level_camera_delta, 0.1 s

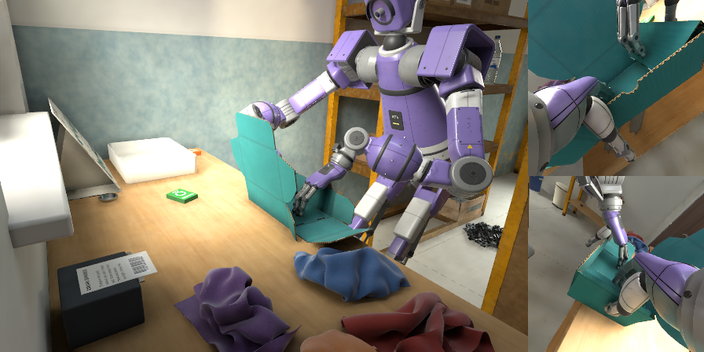R 32 358 988, 5 99 -13, 50 -14 -85, 43, tips 15 18 125, 22 75 125, 4 77 126, -12 73 121. L 156 404 891, -4 100 -2, 90 5 43, 96, tips 15 17 121, 21 -111 121, 4 -111 123, -13 -111 120. Base. Camera 1155, 1 33 94, 100 -2 0

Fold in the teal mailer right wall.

R500504501502500501485t500514498i500493499m500493499r500500500 L501501500501500498500t500499500i501501500m501503502r500501500 B500500500
